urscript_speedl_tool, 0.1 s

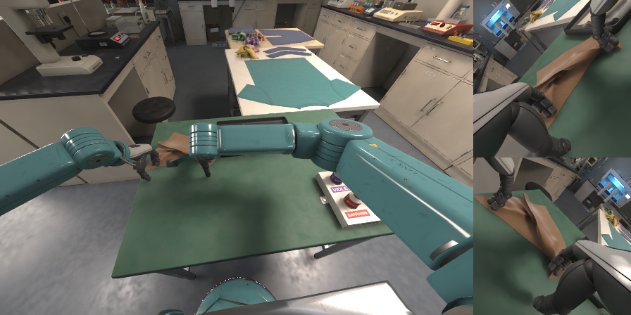R -102 443 331, 0 100 -8, -18 8 98, 50, tips 15 14 124, 21 79 125, 4 79 125. L -292 444 317, 0 100 -8, -3 -8 -100, 50, tips 15 -14 124, 21 -78 125, 4 -81 126. Base. Head -8 50. Camera 1263, 0 77 64, 100 0 0

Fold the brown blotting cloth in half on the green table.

speedl(in_tool([0.002, -0.054, 0.009, 0.00, 0.00, 0.00]), a=5) # right
rq_move(124) # right
set_thumb([0.000, 0.000, 0.000]) # right
set_index([0.000, 0.000, 0.000]) # right
set_middle([0.000, 0.000, 0.000]) # right
speedl(in_tool([0.012, 0.054, 0.001, 0.00, 0.00, 0.00]), a=5) # left
rq_move(124) # left
set_thumb([0.000, 0.000, 0.000]) # left
set_index([0.000, 0.000, 0.000]) # left
set_middle([0.000, 0.000, 0.000]) # left
set_base([0.000, 0.000, 0.00])
set_head([0.00, 0.00])
